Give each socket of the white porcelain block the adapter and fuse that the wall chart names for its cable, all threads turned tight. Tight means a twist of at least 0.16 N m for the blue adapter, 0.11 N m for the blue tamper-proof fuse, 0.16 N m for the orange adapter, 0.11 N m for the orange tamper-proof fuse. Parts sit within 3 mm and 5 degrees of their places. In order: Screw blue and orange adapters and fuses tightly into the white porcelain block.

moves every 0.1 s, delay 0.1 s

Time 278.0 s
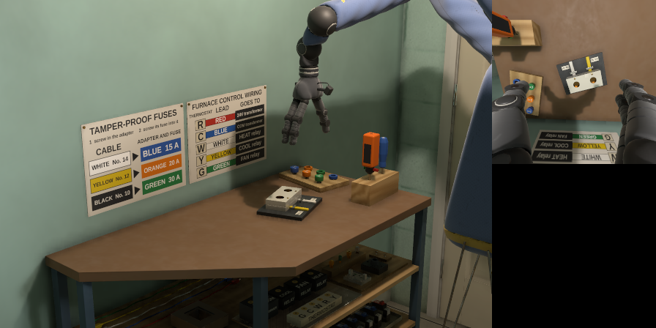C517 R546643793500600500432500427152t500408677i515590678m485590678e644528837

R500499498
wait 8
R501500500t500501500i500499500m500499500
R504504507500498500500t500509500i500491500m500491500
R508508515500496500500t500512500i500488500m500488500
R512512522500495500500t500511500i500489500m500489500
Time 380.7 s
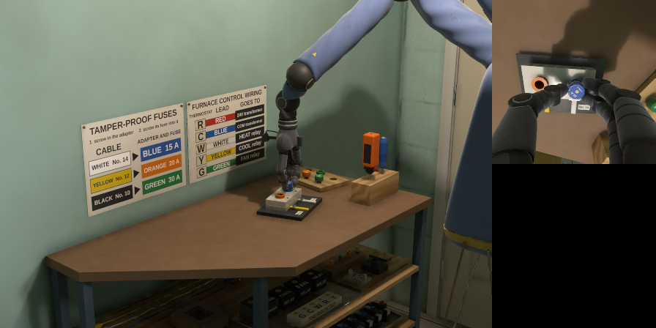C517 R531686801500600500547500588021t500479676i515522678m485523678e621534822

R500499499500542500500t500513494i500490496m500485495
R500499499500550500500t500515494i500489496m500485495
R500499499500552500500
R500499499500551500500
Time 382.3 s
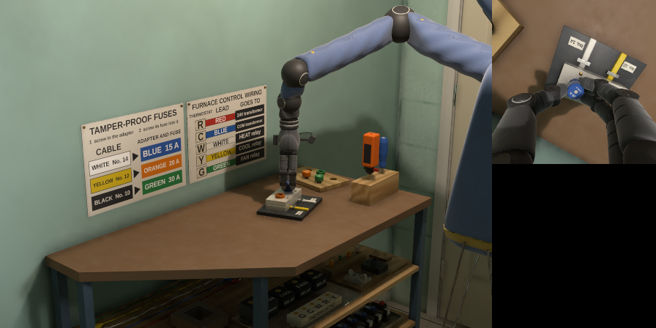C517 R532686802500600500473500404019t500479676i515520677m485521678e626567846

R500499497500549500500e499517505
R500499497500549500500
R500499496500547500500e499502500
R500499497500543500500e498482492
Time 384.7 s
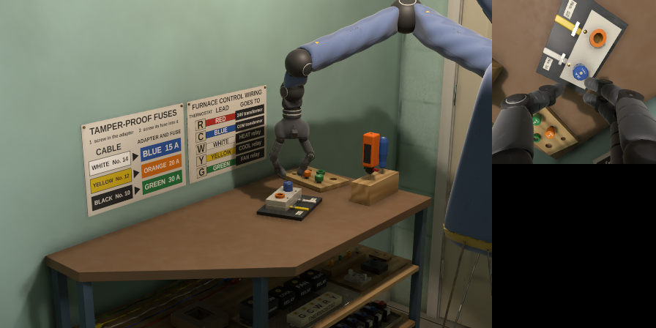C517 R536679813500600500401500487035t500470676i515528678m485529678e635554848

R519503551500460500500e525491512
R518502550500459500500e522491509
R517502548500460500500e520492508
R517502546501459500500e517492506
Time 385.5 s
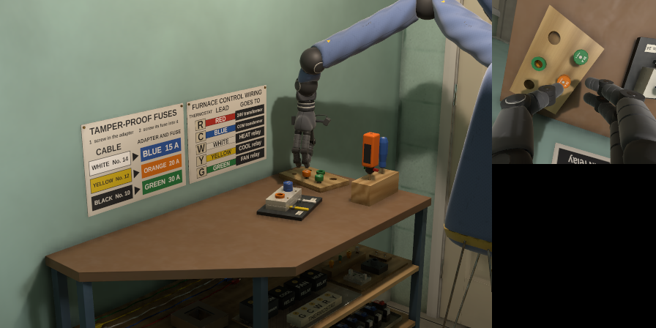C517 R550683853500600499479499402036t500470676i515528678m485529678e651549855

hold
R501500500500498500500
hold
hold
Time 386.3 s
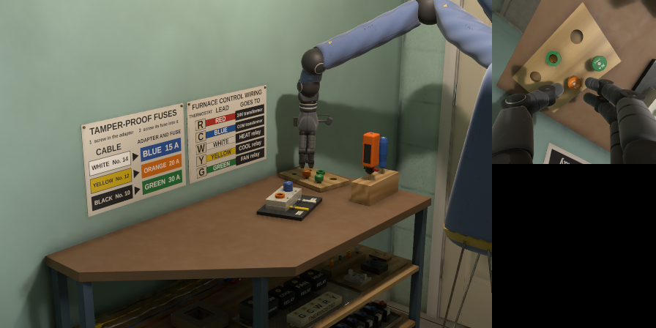C517 R551687854500600500488500401036t500470676i515528678m485529678e653556859

R500515500
R500511498
R500509498
R500504499
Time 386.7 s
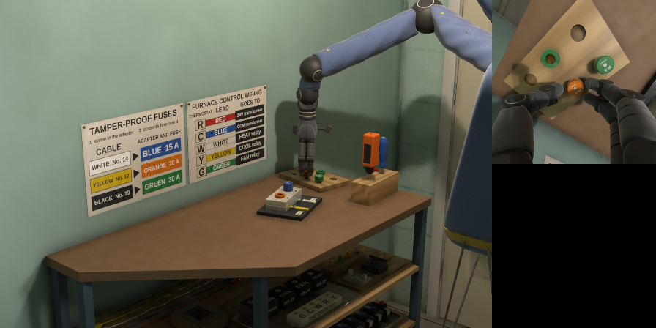C517 R551693855500600500488500401036t500470676i515528678m485529678e652560860

hold
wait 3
R500498498
hold
R500498498
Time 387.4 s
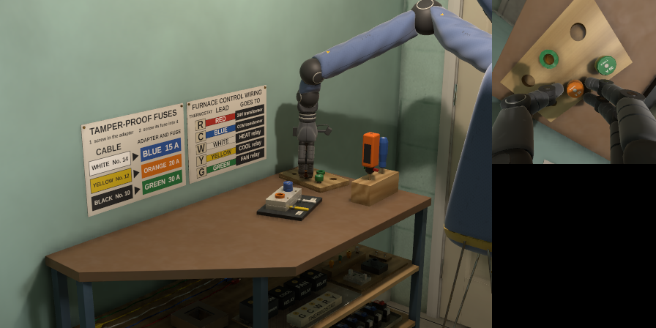C517 R551693855500600500488500401036t500470676i515528678m485529678e652561860

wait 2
Rt500504501i500496501m500495500
hold
Rt500504500i500496500m500495500
Rt500506500i500494500m500495500
Rt500506500i500494500m500495500
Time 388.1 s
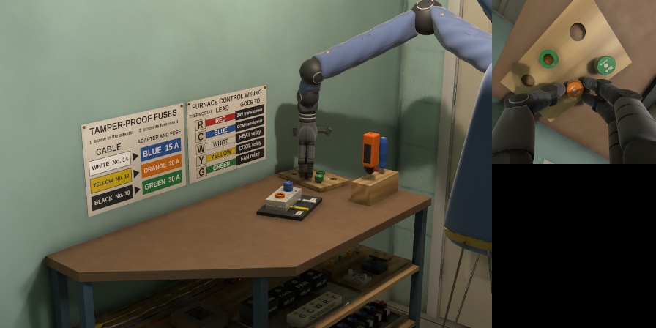C517 R551693855500600500488500401026t500475677i515524678m485523678e652561860

Rm500495500
Rt500500499i500499500m500494500
Rt500505498i500496498m500497499
Rt500509497i500494498m500495498
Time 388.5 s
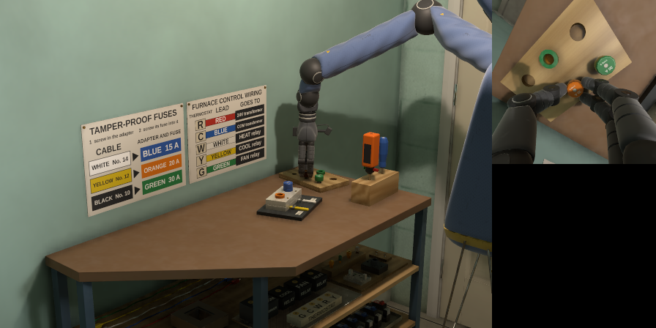C517 R551693854500600500488500401022t500476677i515522679m485520679e652561860

Rt500510497i500494498m500496498
hold
R500497499t500508497
R500494499m500495498
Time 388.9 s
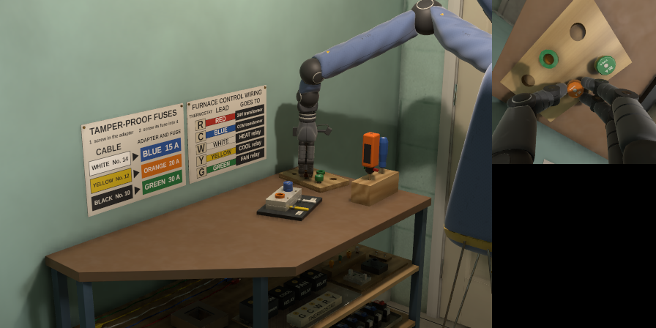C517 R551693855500600500488500401021t500478677i515521678m485520678e652561860

R500490498
R500482498
R500471498
R498464493500494500500i500493498m500494498
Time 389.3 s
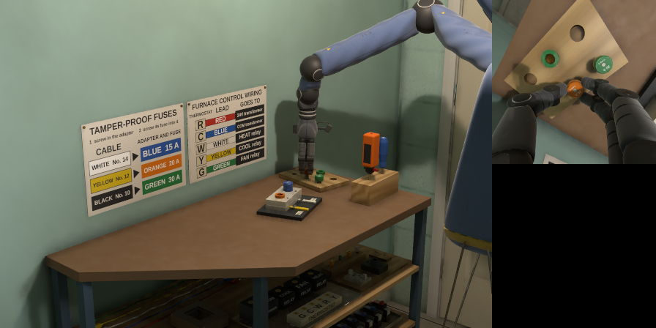C517 R551685855499600500488500401020t500478677i515521678m485521678e653557860

R496463485500483499500e496474486
R492471474500469499500e488473481
R488483463500455499500t500509497e482477479
R486494457500447500500i500492497m500493497e477482477
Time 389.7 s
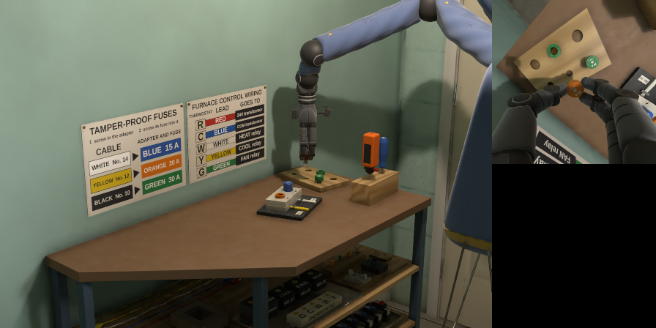C517 R548674847500600500521500402020t500478677i515521678m485520678e650545852

R485498456500445500500t500510496e476483475
R486498456500445500500e476484474
R486498456500445500500t500510497m500493498e476484473
R486498455500444500500e475484471
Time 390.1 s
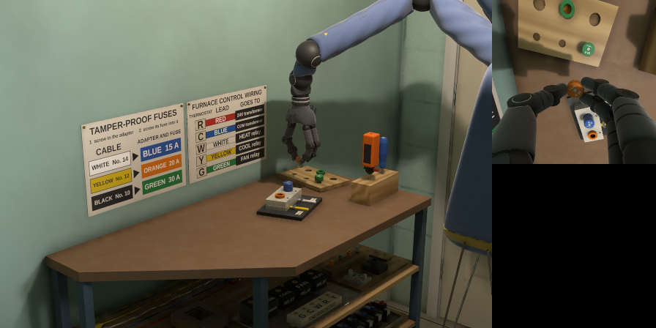C517 R542674829501600500586500449020t500478676i515521678m485520678e640537840

R486499456499445500500e476484470
R486499456499445500500e477484468
R486498456499445501500e477485466
R486498456500445501500
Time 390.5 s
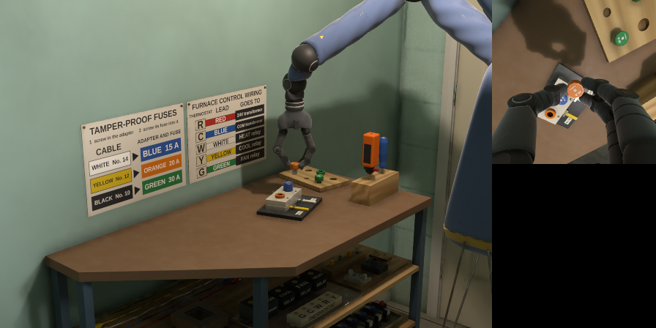C517 R536674810501600500596499529020t500478677i515521678m485520678e629528825

R486498456500445500500
R487498459500445500500
R488499463499445500500
R490499469499451500500
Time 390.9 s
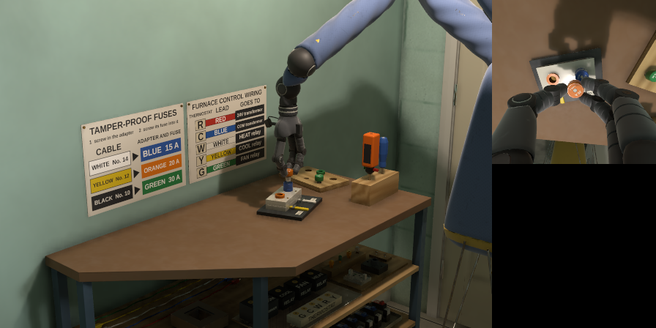C517 R529674790501600501534499594020t500478677i515521678m485520678e620522809

R493499477499462500500e490503491
R496498486499476501500e495510507
R499499495499490501500e498508508
Re498505503
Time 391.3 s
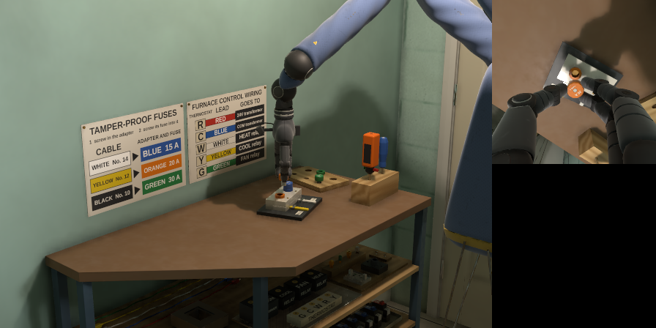C517 R527674784500600500495500600020t500478677i515521678m485520678e618522806

hold
hold
R495508500e492516508
R491517501e487529516
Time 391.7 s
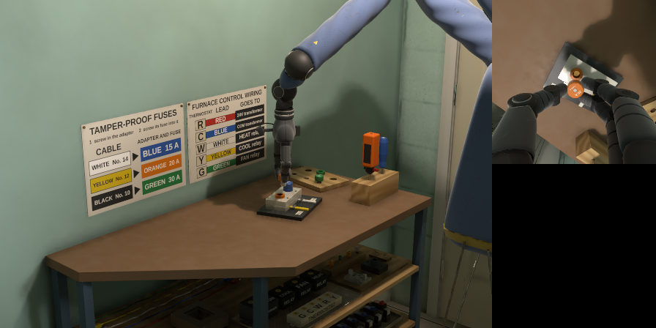C517 R527674784500600500495500600020t500478677i515521678m485520678e617524808

R492519501e488532519
R497515499e492527518
R500511498501500500500e493520512
R501509498e494513505
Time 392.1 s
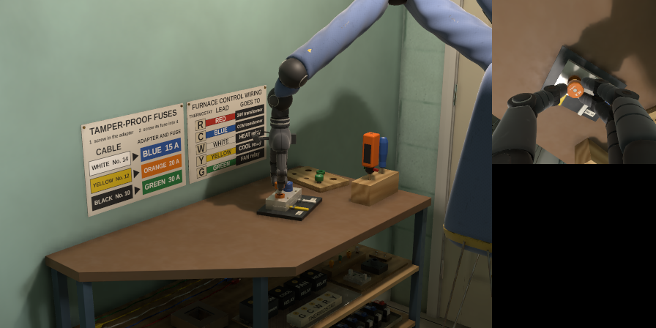C517 R524682785500600499495501600020t500478677i515521678m485520678e614535815

hold
hold
R500500499
hold
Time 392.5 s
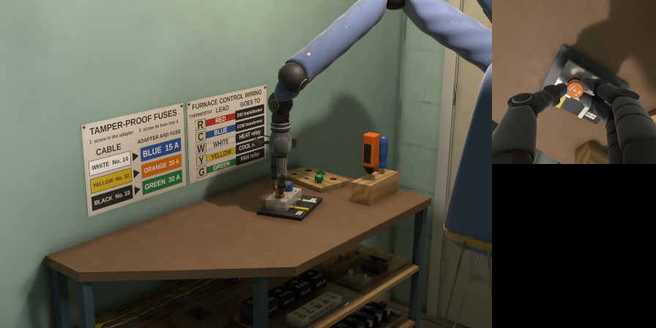C517 R524684784500600500495500600020t500478677i515521678m485520678e614536815

R500500499500501500500
R500500499500508500500
R500500499500518500500
R500500499500534500500
R499500498500547500500
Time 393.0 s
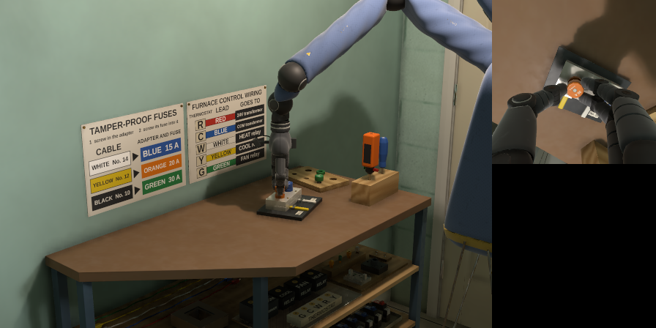C517 R524684784500600500514500599020t500478677i515521678m485520678e614539818

R499500498500552500500
R500499498501552500500e499521515
R500500498501552500500
R500500498500552500500
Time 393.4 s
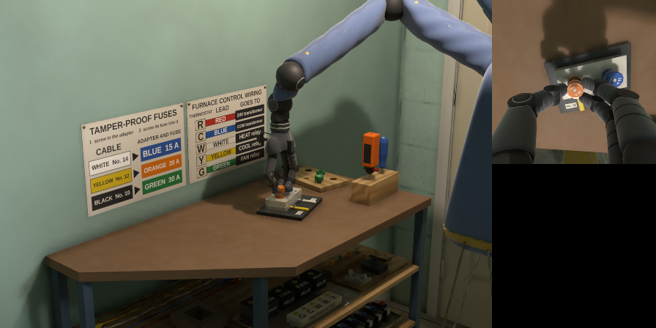C517 R524684784500600500578500563020t500478677i515521678m485520678e614548825

R500499499500552500500e499522513
R500500499500552500500
R500499498500551500500
R500499498500551500500e498521510
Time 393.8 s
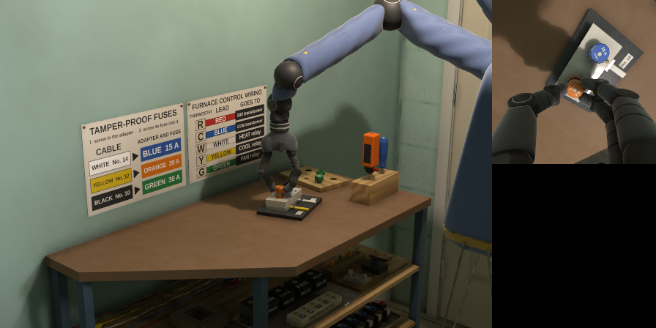C517 R524684785500600500600500491020t500478677i515521678m485520678e615557832

R500500498500551500500
R500499498500551500500
R500499498500552499500e498520507
R500499498500551499500
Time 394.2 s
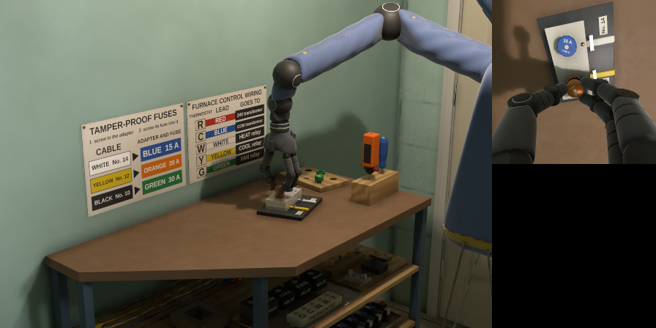C517 R524684785500600500566500425020t500477677i515521678m485520678e615564835

R500499498501550500500
R500499498501550500500e499518506
R500499498500550500500
R500499498500550500500
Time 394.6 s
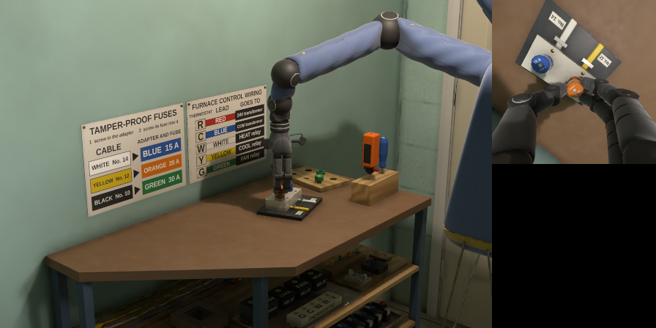C517 R524684786500600500488500401020t500477677i515521678m485520678e615572838

R500499498500549500500e499517505
R500499498500549500500
R500499498500549500500
R500499498500547500500e499504500
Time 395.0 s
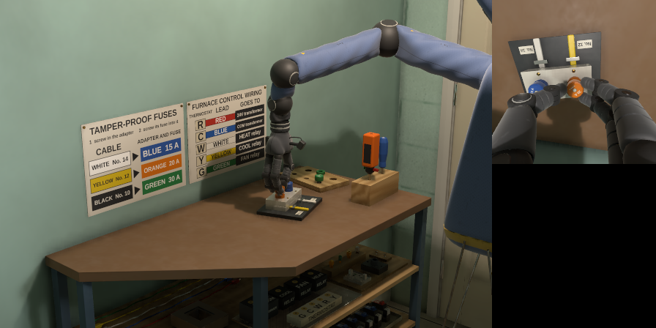C517 R524684786500600500432500427020t500477677i515520678m485519678e615578841

R500499498500545500500e499493497
R500499498501544500500
R500498498500544500500e500510503
R500499498500544500500e500507502
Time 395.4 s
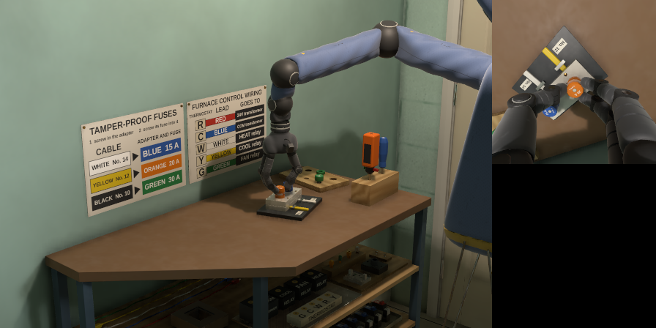C517 R525684785500600500400500494020t500477677i515520678m485519678e615578840

R500499498500538500500e500491497
R500498498500532500500e501478494
R500498498500520501500e500484495
R500498499
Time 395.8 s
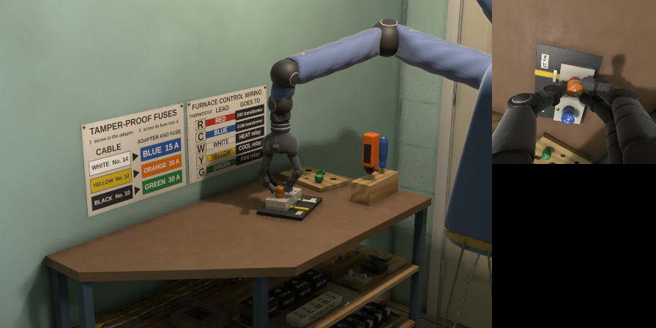C517 R525684785500600500408500539020t500477677i515520678m485520678e615572839

R500498499500501500500
hold
Ri500494498m500495498
Rt500505498i500497499m500498499e499497498
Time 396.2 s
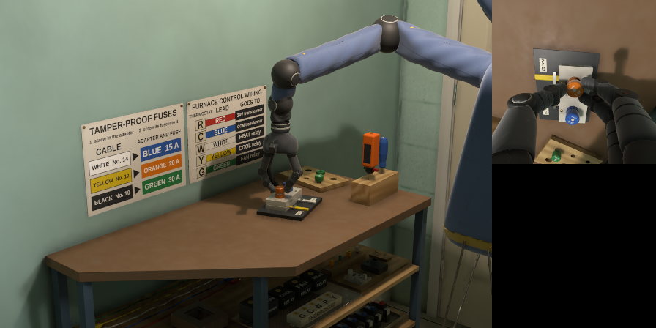C517 R525684785500600500408500540020t500477677i515520678m485519678e615572839

R500499499500499500500t500499500i500501500m500501500e500492497
R500499499500497500500t500498500i500502500m500502500e500490496
R500499498500495500500t500497500i500503500m500503500e499490495
R500499498500487500500t500496500i500504500m500504500e499490495
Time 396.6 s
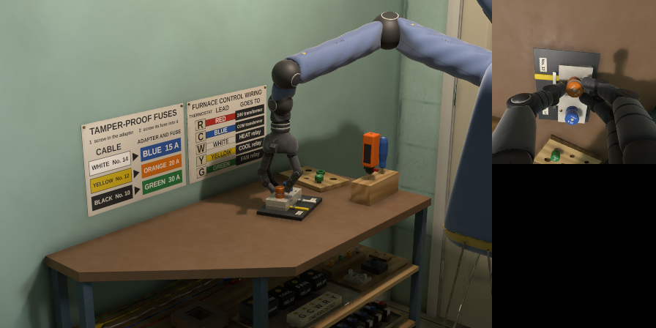C517 R525684785500600500407500536024t500475677i515523678m485522678e615567837

R500499498500475500500t500495500i500505500m500505500
R501499499500464500500t500497499
R501499499500456500500i500502500m500503500e500486493
R500499500500453500500
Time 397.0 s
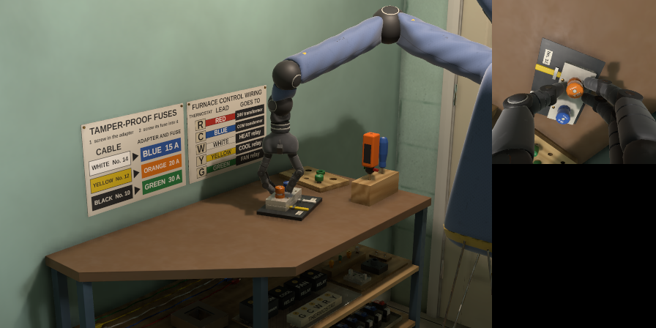C517 R525684785501600500400501496033t500471677i515527678m485526678e615562834

R500498499500455500500
R500499499500457500500
R499499500500455500500
R499499500500451500500
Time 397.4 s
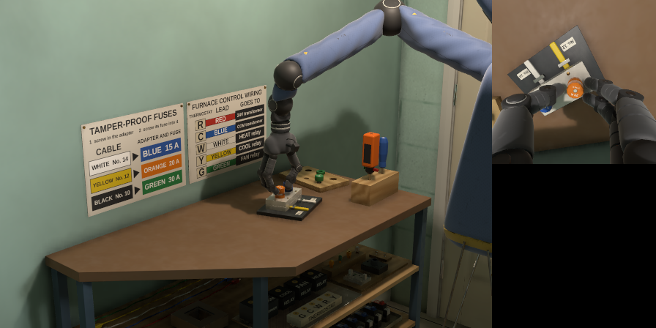C517 R525684785501600500430501429033t500471676i515527678m485527678e615556831

R499498499500449500500
R499499499500449500500e498485489
R499499499500448500500
R499498498500448500500e497483485
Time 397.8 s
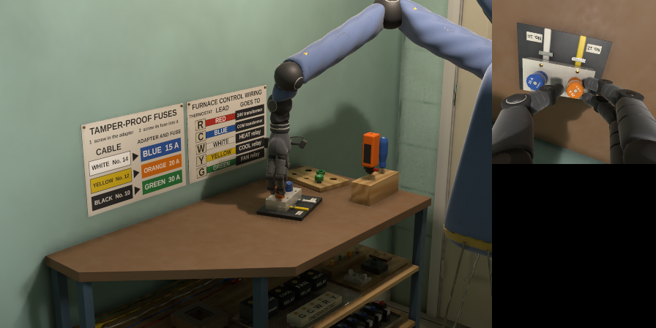C517 R524684786500600500489500401033t500471676i515527678m485527678e614549826

R499499498500448500500e497482483
R498498499500449500500
R499498498499448500500e497483482
R499499498499448500500
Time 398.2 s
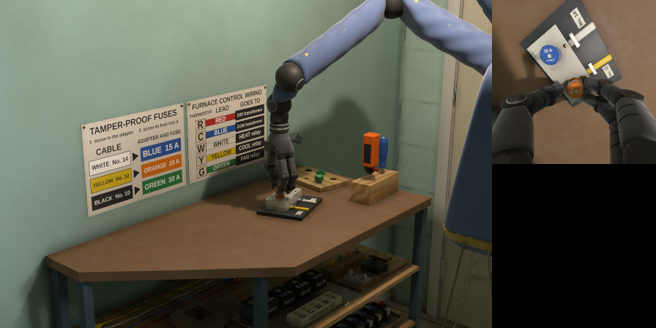C517 R523684785501600501562500421034t500471676i515527678m485527678e613540818

R499498498500447501500
R500499497500446501500e495483477
R501499497500446500500
R500498497500446500500
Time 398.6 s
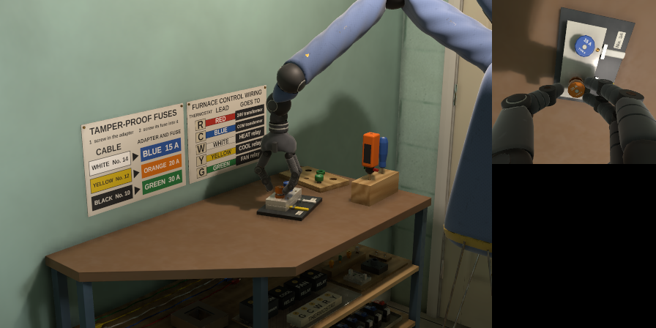C517 R523685785500600500600500500034t500471676i515527678m485527678e612532808

R500499498500447500500e495486475
R501499498500446500500
R501498498500446500500
R501498498500452500500
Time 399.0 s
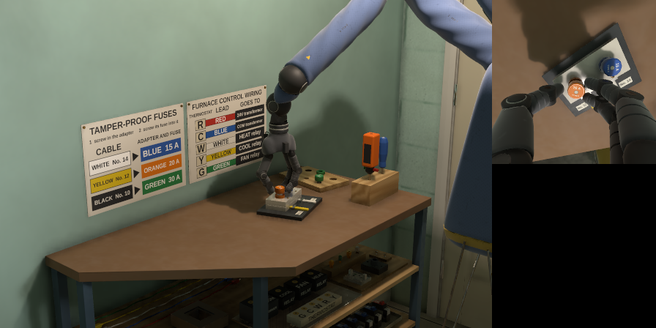C517 R523685784501600501569499572034t500471676i515527678m485527678e610525797

R501499498499463500500e499501500
R501499499499477500500e501508514
hold
R500499499500498500500
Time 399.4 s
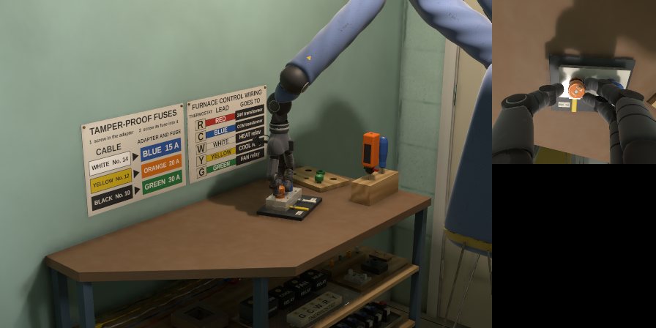C517 R524684784500600500538500592034t500471676i515527678m485527678e611525798

hold
hold
hold
hold
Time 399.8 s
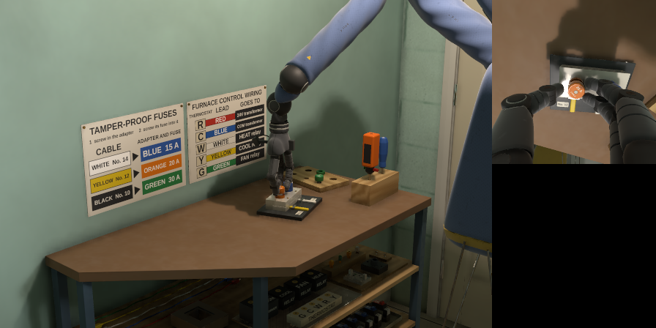C517 R524684784500600500538500593034t500471676i515527678m485527678e611525797

R501500499
R501500499
hold
hold
Rt500504500i500495500m500496500e499506506
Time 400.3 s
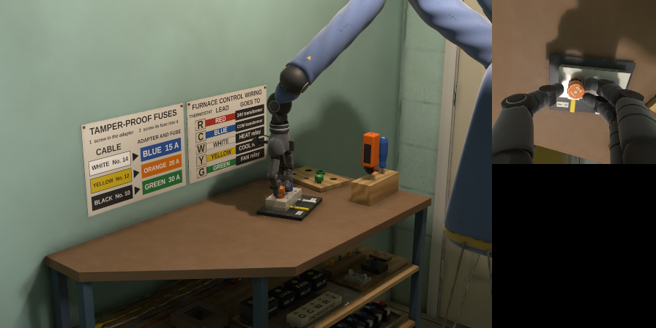C517 R524685784500600500538500593033t500471676i515527678m485527678e611525798

Re499508510
R500499499500501500500t500504500m500496500e499509512
R500498499500502500500t500504500i500495500m500496500e499509511
R500499498500503500500t500504500i500495500m500495500e500510512
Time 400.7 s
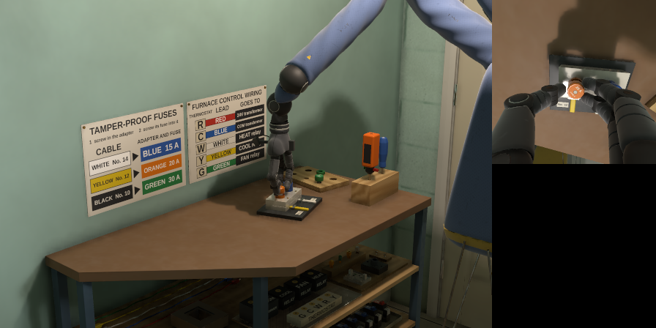C517 R524685784500600500539500592025t500475676i515523678m485523678e611527802

R500499498501504500500t500504500i500495500m500501500e499510511
R500499498501507500500t500502499i500497499m500498499
R499499498500513500500t500508497i500493497m500492497
R499499499500523500500t500513494i500488495m500487495
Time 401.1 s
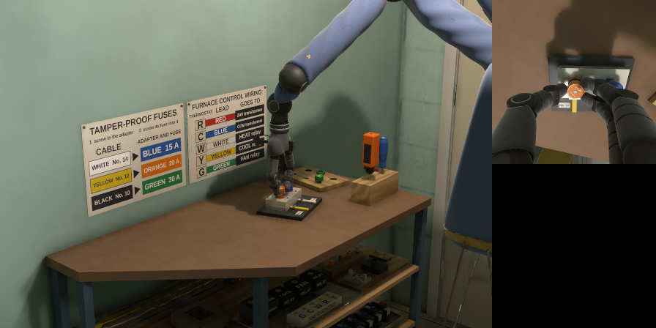C517 R524685784500600500553500585021t500478676i515521678m485522678e612530806

R500499499500532500500t500511496i500489496m500489497
R499499499500542500500t500512496i500489496m500489497
R499499499500550500500t500513495i500487496m500488496e500520520
R500499499501554500500t500514494i500487495m500487495
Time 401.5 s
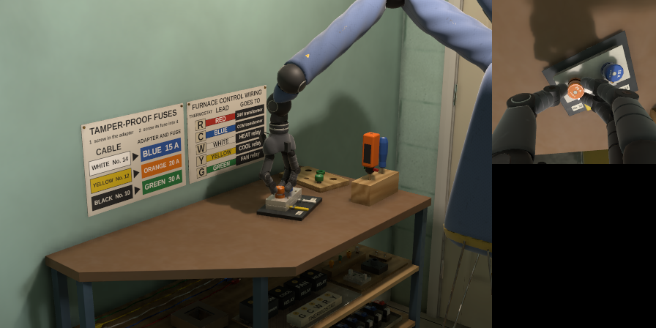C517 R523685785500600500590500544020t500479676i515520678m485522678e613536814

R500499499501554500500
R500499499500553500500m500487496
R500499499500552500500e500522518
R500499499500552500500
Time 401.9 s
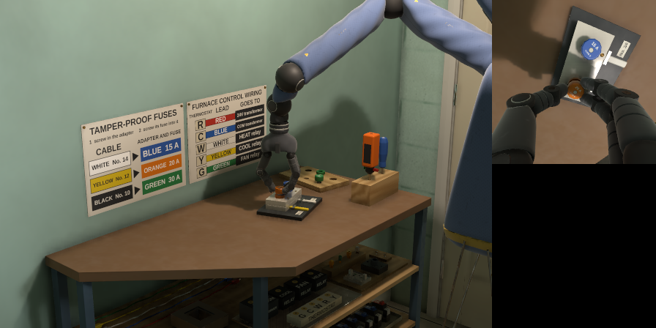C517 R524685785500600500594500467019t500479675i515520678m485521677e614545823

R500499499501552500500
R500499499501552500500e500522514
R501499498500551500500
R501499498500551500500e500521512
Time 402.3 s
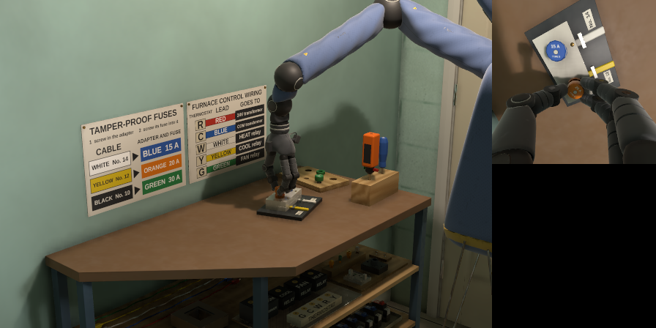C517 R524685786500600500536500407019t500478675i515520678m485521678e615554830

R501499499500551500500
R501499498500551500500
R501499498500550500500e498519508
R500499498500549499500
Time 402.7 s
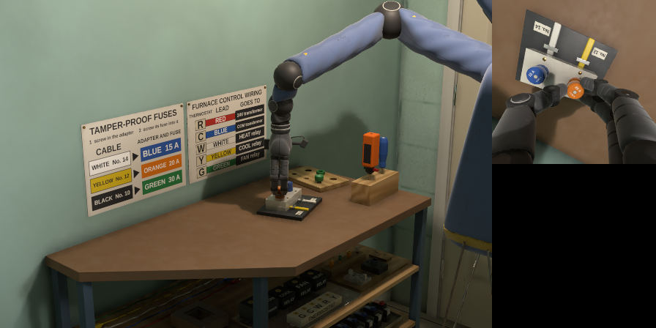C517 R524685786500600500463500407019t500478675i515520677m485521678e615562835

R500499498501549499500
R501499498501549500500e498519506
R501499498500549500500
R501498498500549500500e500516506
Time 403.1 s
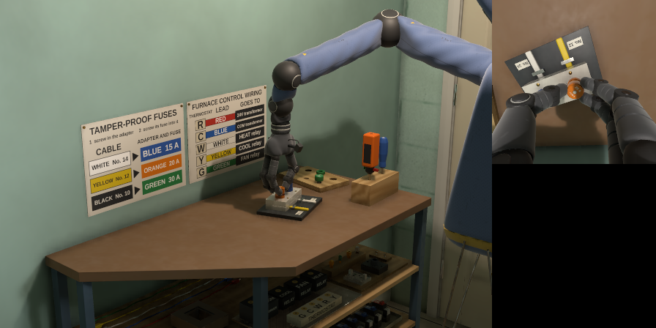C517 R525685785500600500415500448019t500478675i515520677m485521678e615569838

R500499497500549500500
R500499497500549500500
R500498497500541500500e498502499
R500498498500532500500e498485493
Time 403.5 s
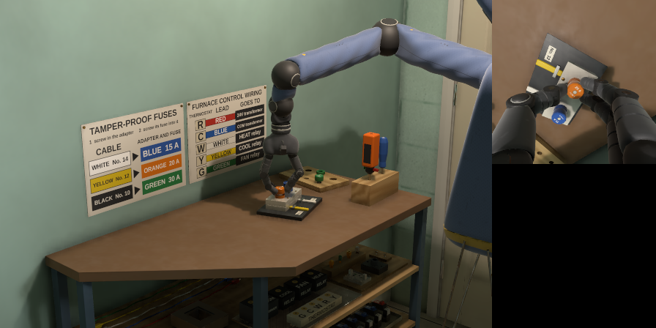C517 R525685785500600500401500514019t500478675i515520677m485521678e615574839

R500498498500519500500e498486493
R500498498500507500500
R500498499500501500500t500513495i500489496m500489496
Rt500509497i500492497m500492497
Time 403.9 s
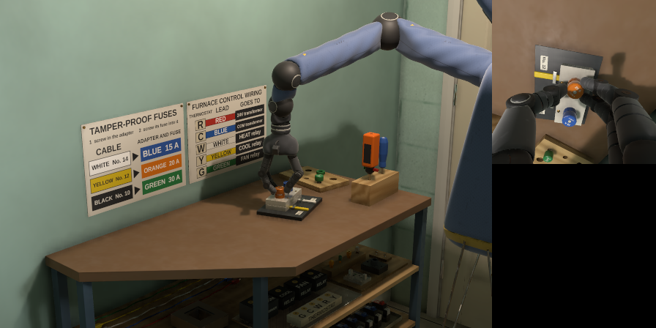C517 R525685785500600500405500531020t500478676i515520677m485521678e615570838

hold
Rt500510497
R501498498
hold
R500498498
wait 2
Rt500506498i500495498m500495498e499495497
R500498498500499500500t500501500i500499500m500499500e499490495
R500497498500497500500t500499500i500501500m500501500e499488494
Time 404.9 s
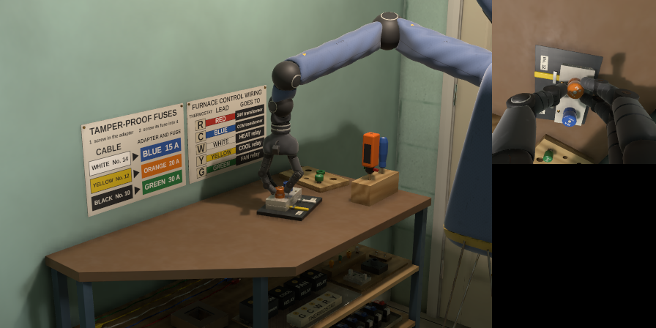C517 R525685785500600500405500530020t500478676i515520678m485521678e615567837

R500498499500493500500t500497500i500502500m500502500e500489495
R500498499500483500500t500496500i500503500m500503500
R501498499500472500500i500503500m500503500
R501499499500461500500m500503500e500487494
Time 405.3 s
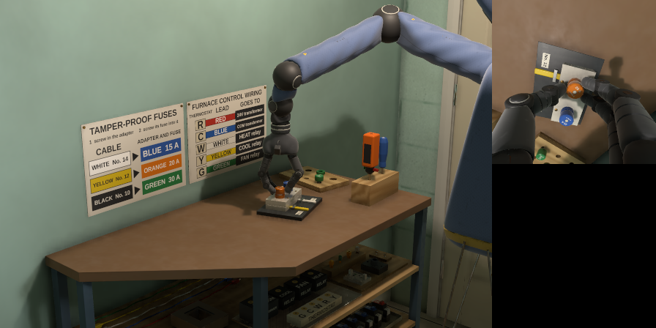C517 R525685785500600500400500506028t500474676i515524678m485525678e615562834

R501499500500454500500t500499500i500503500
R500499500500453500500t500499500e499492495
R499499500500456500500t500499500m500501500
R499499500500457500500t500499500
